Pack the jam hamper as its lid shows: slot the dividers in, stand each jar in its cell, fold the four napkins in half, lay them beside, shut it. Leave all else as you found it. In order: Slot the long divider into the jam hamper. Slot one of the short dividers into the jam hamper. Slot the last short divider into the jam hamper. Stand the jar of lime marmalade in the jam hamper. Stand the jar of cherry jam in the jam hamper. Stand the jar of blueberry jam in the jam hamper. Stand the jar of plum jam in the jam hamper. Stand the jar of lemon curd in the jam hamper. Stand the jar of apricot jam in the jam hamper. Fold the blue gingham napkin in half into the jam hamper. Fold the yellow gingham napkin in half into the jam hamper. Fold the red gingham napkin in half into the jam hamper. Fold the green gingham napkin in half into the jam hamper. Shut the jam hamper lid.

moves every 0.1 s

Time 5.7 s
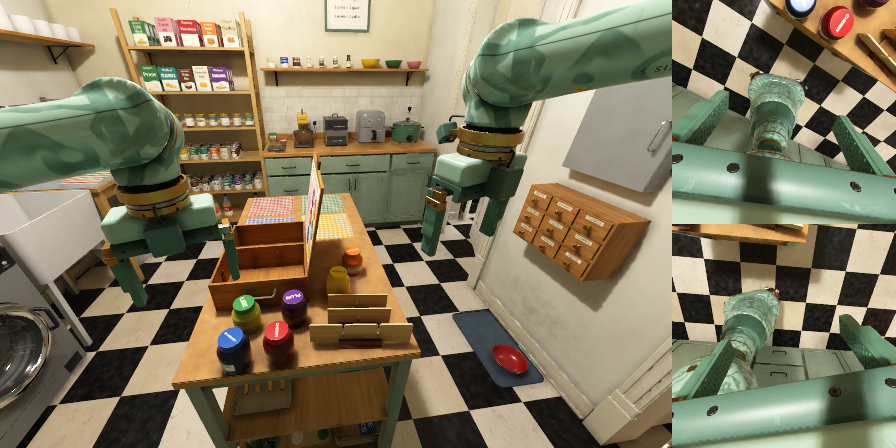C529 R546553331500600499590500543110e599486283 L449565320501600500591500543110e403517264 E475530

hold
R500501500 L500501500
R500505500e500505501 L500506500e500501499
R500512500e500512501 L500512500e500504499
R500517500e500519501 L500517500e500509500
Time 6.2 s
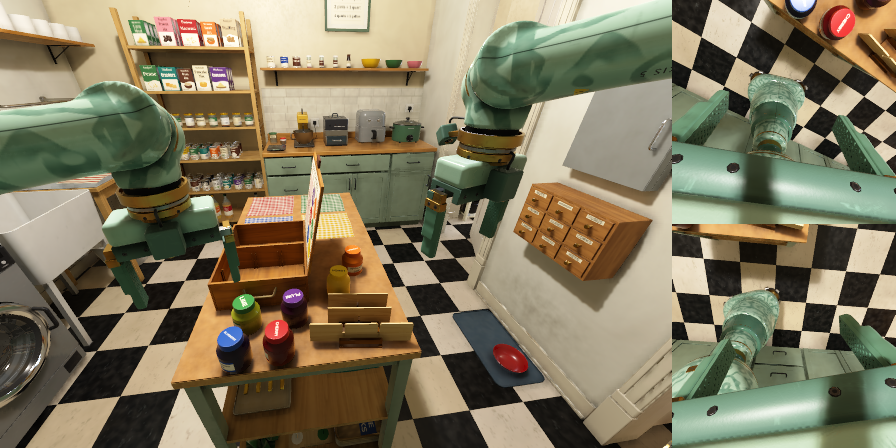C529 R546553331500600499590500543110e600486283 L449566320501600499591500543110e403516263 E475530

R500521500e501522502 L500521500e499514501
R500526500e502524504 L500526500e497517502
R499525500e502524505 L500525500e497518502
R500522500e501523503 L500522500e497517502
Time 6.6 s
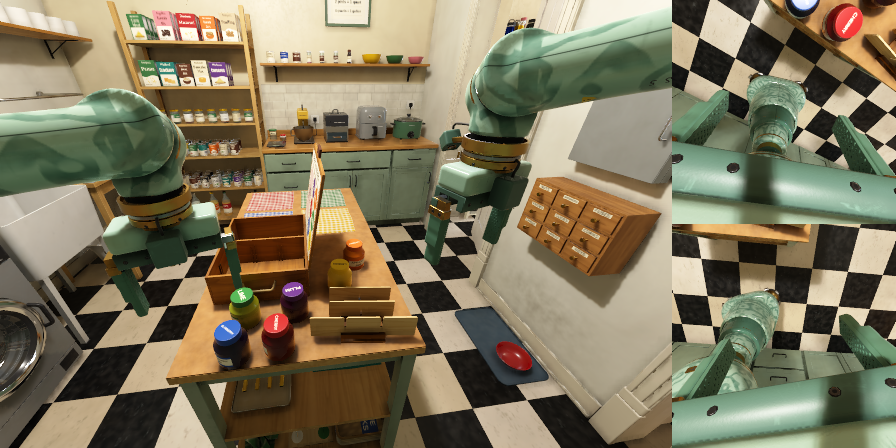C529 R547555329500600499590500543110e601487282 L450567318501600500590500543110e403514262 E475530

R500520500e501523502 L500520500e498517502
R500521499e501524503 L500520499e497517502
R500520499499500500500e502524503 L500520499e497517502
R500520500e502524504 L500520500e497518503
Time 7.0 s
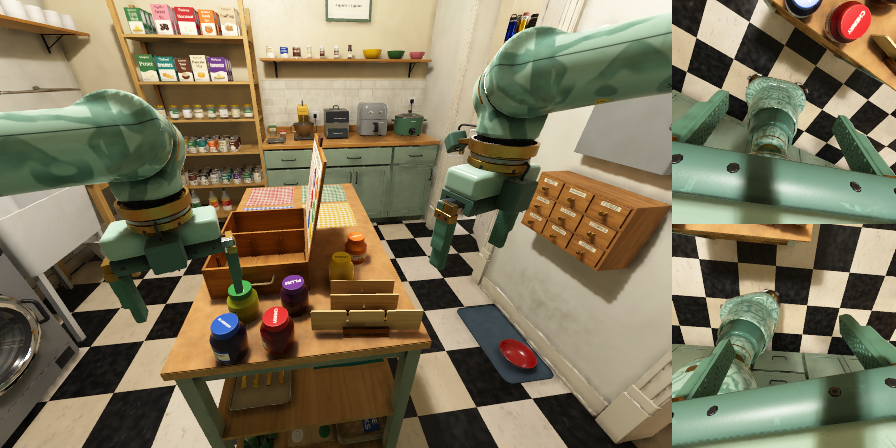C529 R548555326500600499590500543110e603490281 L451567315501600500591500543110e403514260 E475530

R500519500e502524503 L500520500499500500500e497518503
R500520500e503526504 L500520500e497518503
R500522499e505528505 L500521499e496518503
R500520499e505529506 L500520499e496517503
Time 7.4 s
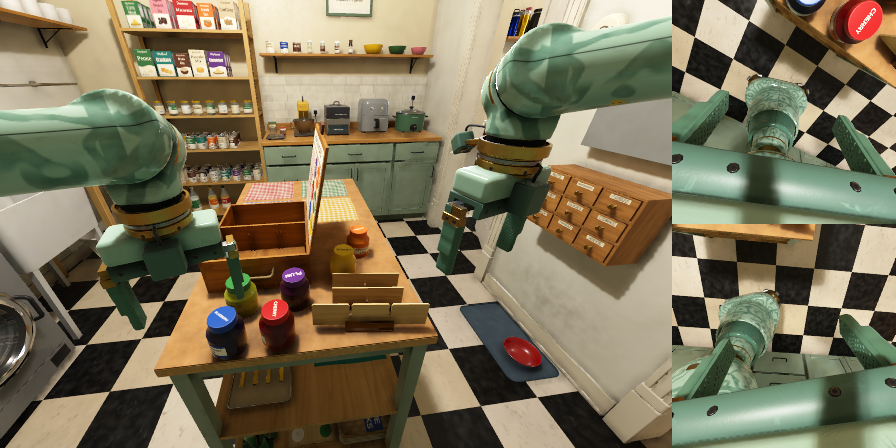C529 R550555323500600499590501543110e606491279 L453567312501600499591500543110e403511259 E475530

R500519500e506531507 L500519500e496516503
R500521500e508535511 L500521500e496517503
R499523502e505533512 L500520500e496517503
R498524504499500499500e500527511 L500519500e496517503
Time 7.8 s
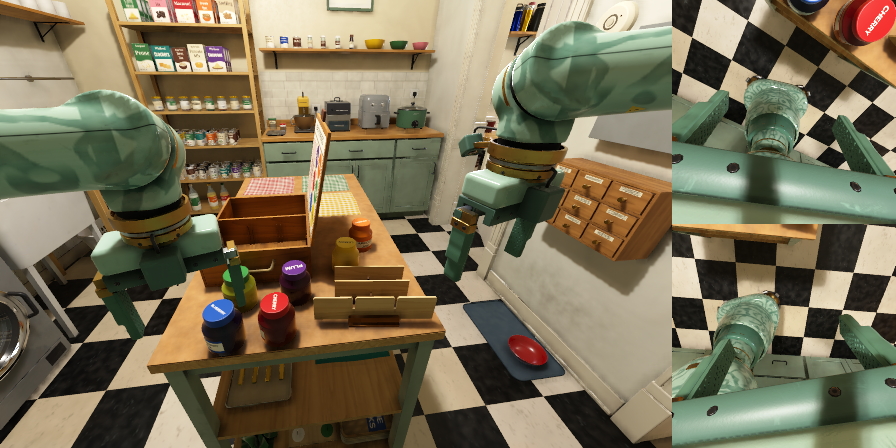C529 R551555320500600499590501543110e611495280 L454567309501600499590500543110e403510257 E475530

R498525505498500498500e496523511 L500519499e496516503
R497526505497500499500e495522511 L500520499e496516503
R497524505497500499500e495521510 L501518499e496515502
R498519504e495520507 L501514498e497512501
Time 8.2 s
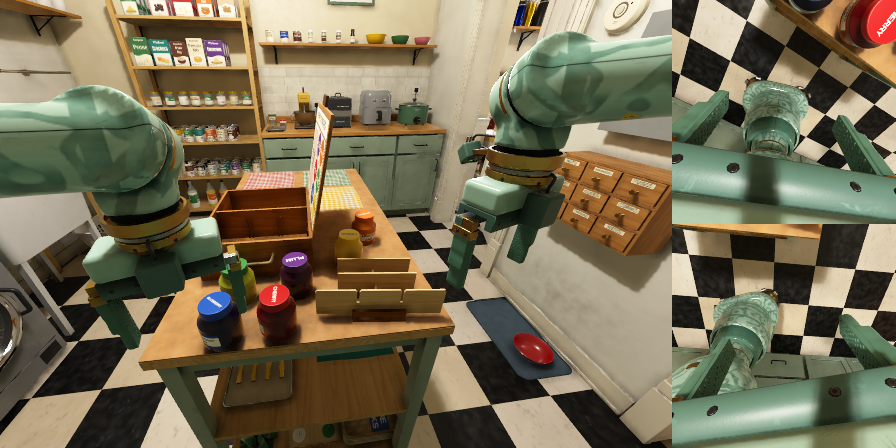C529 R552556319501600495590501543110e611497281 L456566305501600499590500543110e404508255 E475530

R499512502e497513503 L501507498501500500500
Re499506501
hold
hold
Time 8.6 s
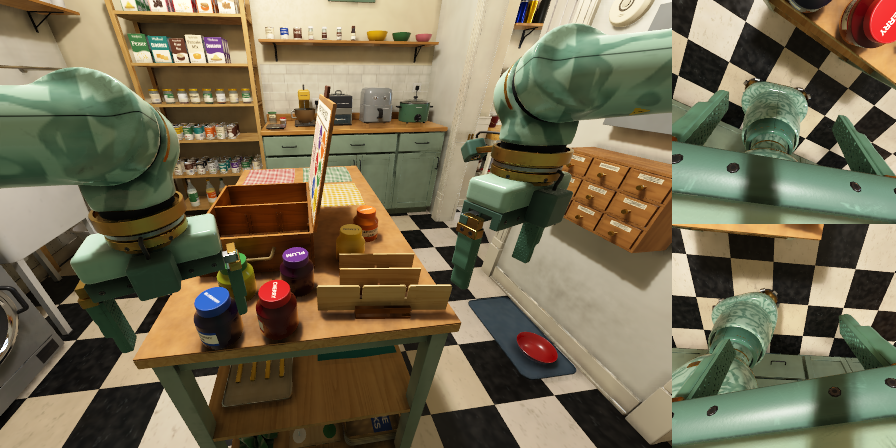C529 R552555318502600495590500543110e611495279 L457564303500600500591500543110e404505252 E475530

hold
hold
R500500500 L503501499500504500497
L506501497500508500492
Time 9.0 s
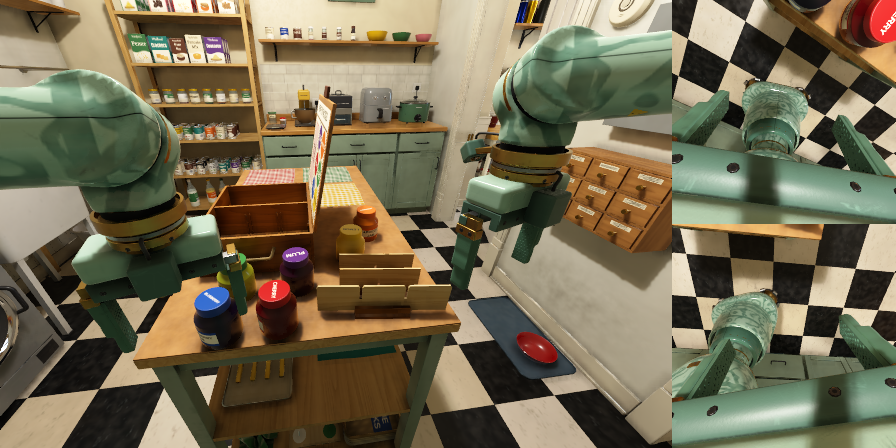C529 R552555318502600495590500543110e611495280 L458564303501600500591500541107e404505253 E475530

L509502497500512500500
L511502496500515500495
L512502496500517500500
L512502496500517500495
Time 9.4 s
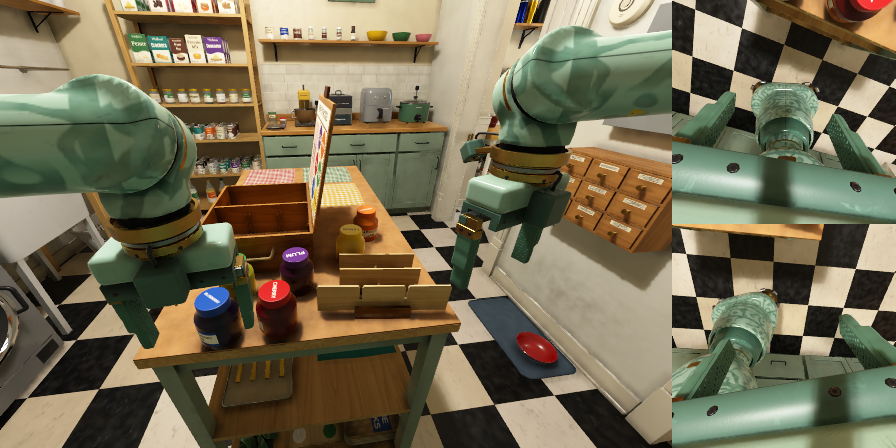C529 R552555318502600495590500543110e611495280 L462565301501600500598500521097e405507255 E475530

L512503496500516500500
L512503495500516500495
L512502495500517500500
L512502496500517500495
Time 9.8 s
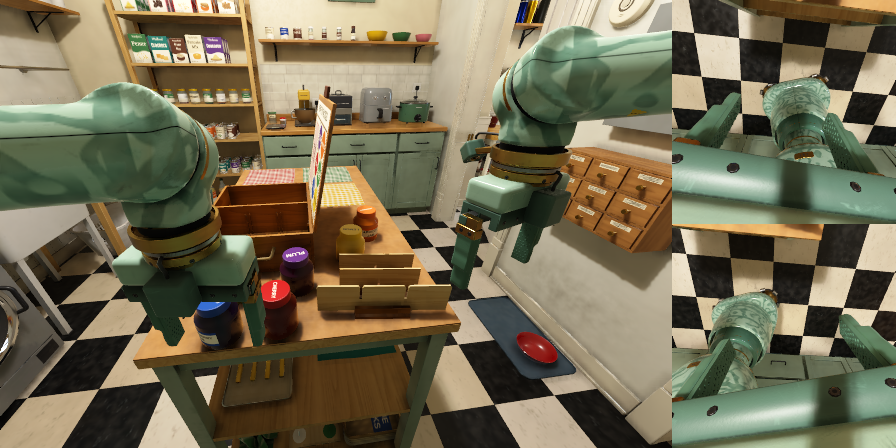C529 R552555318502600495590500543110e611495280 L467566299501600500600499496087e407509257 E475530

L512502496500516500500
L512502496500516500495
L512503496500516500500
L512503496500517500495
